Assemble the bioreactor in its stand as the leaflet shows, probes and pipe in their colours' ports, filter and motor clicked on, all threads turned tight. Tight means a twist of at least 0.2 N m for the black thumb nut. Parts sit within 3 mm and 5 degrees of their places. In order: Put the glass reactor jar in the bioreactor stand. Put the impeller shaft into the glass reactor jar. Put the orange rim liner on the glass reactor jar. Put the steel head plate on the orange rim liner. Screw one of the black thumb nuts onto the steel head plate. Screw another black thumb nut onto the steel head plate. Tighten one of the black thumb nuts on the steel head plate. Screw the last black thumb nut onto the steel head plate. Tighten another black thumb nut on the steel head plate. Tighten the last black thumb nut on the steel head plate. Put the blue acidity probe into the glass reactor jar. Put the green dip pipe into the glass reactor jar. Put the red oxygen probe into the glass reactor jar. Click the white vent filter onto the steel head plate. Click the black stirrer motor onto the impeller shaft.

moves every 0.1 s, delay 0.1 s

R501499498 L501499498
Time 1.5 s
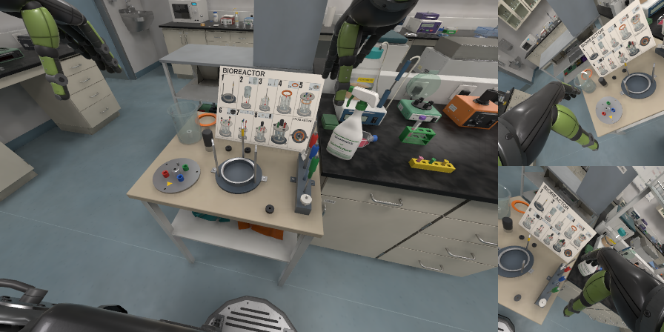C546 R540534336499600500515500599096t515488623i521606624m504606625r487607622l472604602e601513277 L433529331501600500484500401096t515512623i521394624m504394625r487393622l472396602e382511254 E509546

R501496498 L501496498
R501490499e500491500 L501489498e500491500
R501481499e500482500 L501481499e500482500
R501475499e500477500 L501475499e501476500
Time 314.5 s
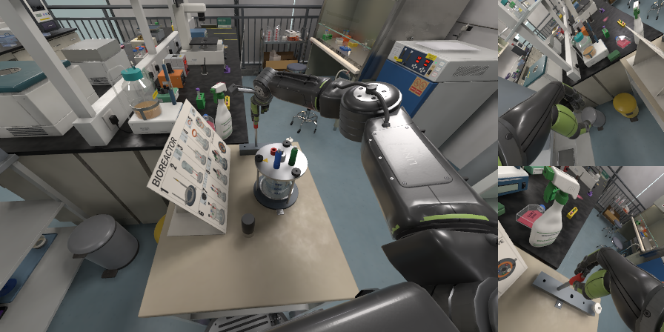C546 R508602414499600503492497600011t515536624i523561625m506562625r491540562l479540556e558544327 L383539301500600500526500403032t515477624i521429625m504430625r488429621l473428609e369547231 E485546

Rr500500497l500500498
Ri499494498l500500498
Rr500501497l500501498
hold
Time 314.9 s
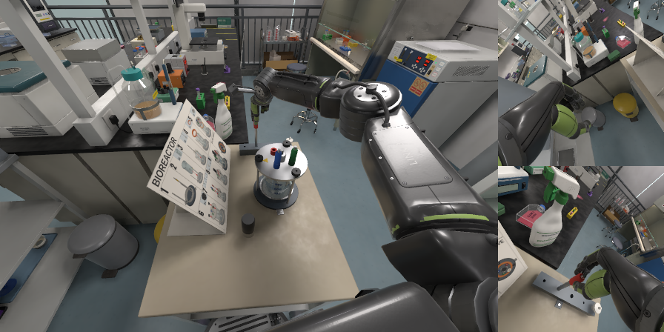C546 R508602414499600503492497600011t515535624i524560625m506562625r491540559l479540553e558544327 L383539301500600500526500403032t515477624i521429625m504430625r488429621l473428609e369547231 E485546

R501493499e496495499
R501483499t500511496r499501499l500501498
R502473498
R503469496
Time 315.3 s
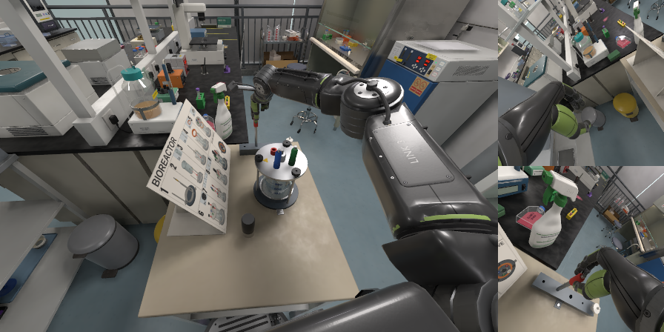C546 R508597414499600503492497600011t515535624i523560625m506562625r490541557l478541552e558540326 L383539301500600500526500403032t515477624i521429625m504430625r488429621l473428609e369547231 E485546

R504465490t501513496i499493498m500494498r500501499
R506460481t502515495m500493497
R508456475t502516495i499492498m500492497r500501499e521472490
R509455472e521472488
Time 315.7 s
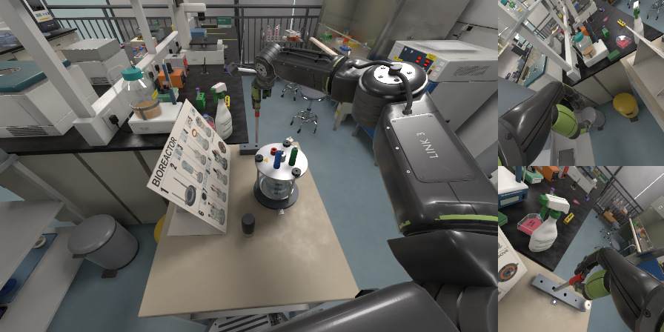C546 R510582409499600504492496600011t515535624i524560625m506562625r490542556l478542551e565531323 L383539301500600500526500403032t515477624i521429625m504430625r488429621l473428609e370547231 E485546

R509455472500500500500i499492497e519476488
R509456472e516477487
R509457471
R510460467
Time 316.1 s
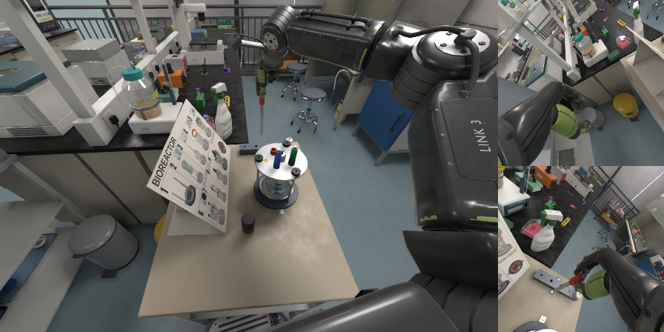C546 R513562397499600504492496600010t515535624i524560625m506562625r490543556l478542551e574520317 L383539301500600500526500403032t515477624i521429625m504430625r488429621l473428609e369547232 E485546

R511467462
R513478456e527486482
R515489453500500499500e529490481
R515498453e529496482
